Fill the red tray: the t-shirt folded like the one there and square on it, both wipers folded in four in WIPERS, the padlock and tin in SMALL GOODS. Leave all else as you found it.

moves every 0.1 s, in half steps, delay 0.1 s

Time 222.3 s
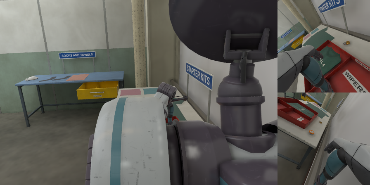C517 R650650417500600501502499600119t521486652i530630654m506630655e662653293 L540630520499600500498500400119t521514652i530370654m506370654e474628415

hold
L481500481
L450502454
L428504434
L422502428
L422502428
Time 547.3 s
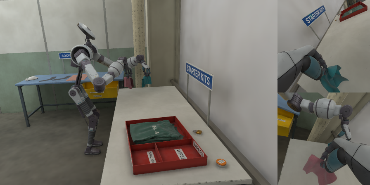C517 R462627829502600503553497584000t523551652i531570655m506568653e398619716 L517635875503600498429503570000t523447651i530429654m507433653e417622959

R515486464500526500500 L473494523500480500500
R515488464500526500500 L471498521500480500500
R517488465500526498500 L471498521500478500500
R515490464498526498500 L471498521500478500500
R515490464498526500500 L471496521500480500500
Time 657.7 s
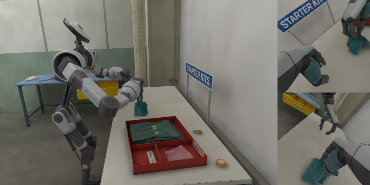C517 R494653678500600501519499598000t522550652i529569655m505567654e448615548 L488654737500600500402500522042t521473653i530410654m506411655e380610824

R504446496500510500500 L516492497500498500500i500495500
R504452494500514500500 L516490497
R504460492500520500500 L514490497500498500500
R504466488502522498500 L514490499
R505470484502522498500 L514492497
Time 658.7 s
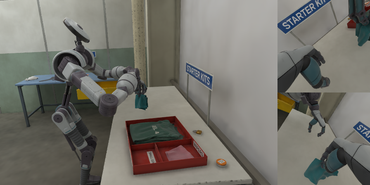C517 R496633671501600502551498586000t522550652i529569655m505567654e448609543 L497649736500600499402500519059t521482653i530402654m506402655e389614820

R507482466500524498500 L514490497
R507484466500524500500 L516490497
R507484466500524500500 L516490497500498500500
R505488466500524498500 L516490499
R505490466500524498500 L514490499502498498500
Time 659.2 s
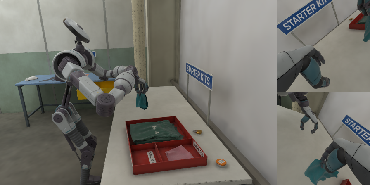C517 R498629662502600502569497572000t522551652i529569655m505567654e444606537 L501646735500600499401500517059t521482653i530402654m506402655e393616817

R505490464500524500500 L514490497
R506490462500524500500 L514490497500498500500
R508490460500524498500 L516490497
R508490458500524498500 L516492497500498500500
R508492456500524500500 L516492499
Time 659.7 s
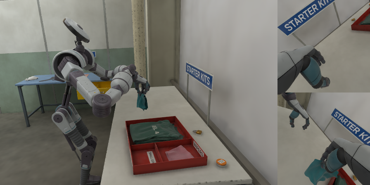C517 R500626652503600503583496555000t522551652i529569655m505567654e440605532 L505643735500600500401500516059t521482653i530402654m506402655e397617815

R506492456498524500500 L516490499500498500500
R506492454498524500500 L514490497
R506494452500522500500e479484475 L514492497500498500500
R508496450500522500500e477484473 L514492499
R508496448500524498500e479486477 L516490497
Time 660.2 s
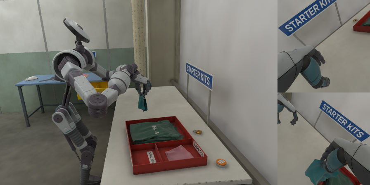C517 R502624640504600502593495536000t522551652i529569655m505567654e434602526 L509641734500600500401500514059t521482653i530402654m506402655e401618813

R506498458500520498500 L512492496
R505500470498514500500 L508496498500498500500
R503498484 L504496500
hold
R500500500500500500500 L500500500
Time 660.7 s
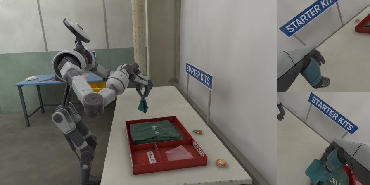C517 R503623631505600501597495522000t522551652i529569655m505567654e430600522 L511639734500600500401500513059t521482653i530402654m506402655e404619812

hold
hold
hold
hold
hold
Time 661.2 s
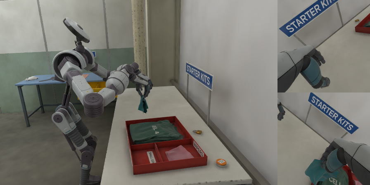C517 R503623631505600501597495522000t522551652i529569655m505567654e430600521 L511639734500600500401500513059t521482653i530402654m506402655e404619812

hold
hold
hold
hold
hold
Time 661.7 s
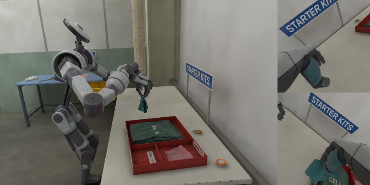C517 R503623631505600501597495522000t522551652i529569655m505567654e430600521 L511639734500600500401500513059t521482653i530402654m506402655e404619812

hold
B500498500
B500495500
B499492501
B499489501
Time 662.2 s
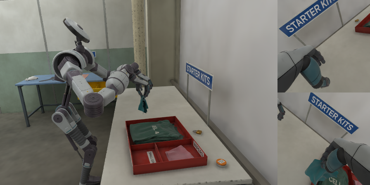C517 R503623630505600501597495522000t522551652i529569655m505567654e430600521 L511639733500600499401500513059t521482653i530402654m506402655e404619811

B499487501
B499485501
B499483502
B499480502
B499478502
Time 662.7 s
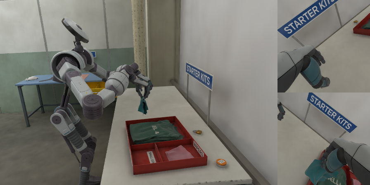C517 R503623623505600501597495522000t522551652i529569655m505567654e431600514 L511639726500600500401500512059t521482653i530402654m506402655e403619804

B499476502
B499474502
B499472502
B498470502
B498469503
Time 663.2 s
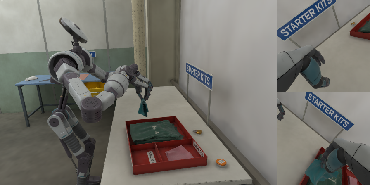C517 R504623611505600501597495523000t522551652i529569655m505567654e432600501 L510639714500600500401500512059t521482653i530402654m506402655e402619791

B498467503
B498465503
B498464503
B498463503
B498462503
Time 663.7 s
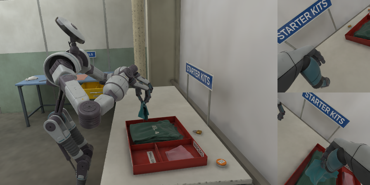C517 R504623595505600501597495524000t522551652i529569655m505567654e433600484 L510639698500600500401500511059t521482653i530402654m506402655e400619774

B498461503
B498460504
B498459504
B498459503
B498459503
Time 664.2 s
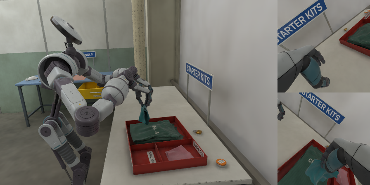C517 R504623578505600501597495525000t522551652i529569655m505567654e435600464 L509639681500600500400500509059t521482653i530402654m506402655e399619753

B498459504
B498459504
B497459503
B497459503
B498460503
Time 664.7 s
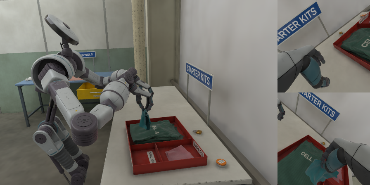C517 R506623556505600501596495526000t522551652i529569655m505567654e438600443 L509639659500600500400500508059t521482653i530402654m506402655e398619732

B498461504
B498461503
B498462503
B498463503
B498465503
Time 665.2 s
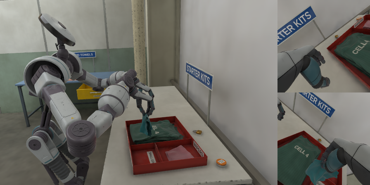C517 R507623537505600501596495528000t522551652i529569655m505567654e440600423 L508639640500600500400500507059t521482653i530402654m506402655e397619712

B498466503
R500500502 B498468503
B498469503
B499471502
B499473502
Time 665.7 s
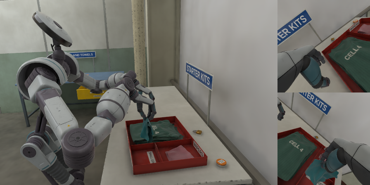C517 R508623521505600501596495529000t522551652i529569655m505567654e442600407 L508639624500600500400500506059t521482653i530402654m506402655e396619694

B499475502
B499477502
L500500502 B499479502
B499481502
B499484502
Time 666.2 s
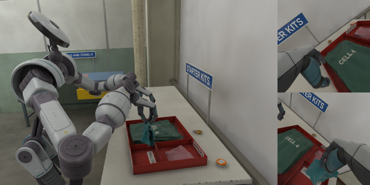C517 R509623509505600502595495529000t522551652i529569655m505567654e444600394 L509639612500600500400500505059t521482653i530402654m506402655e396619682

B499486501
B499489501
B499491501
B499493500
hold
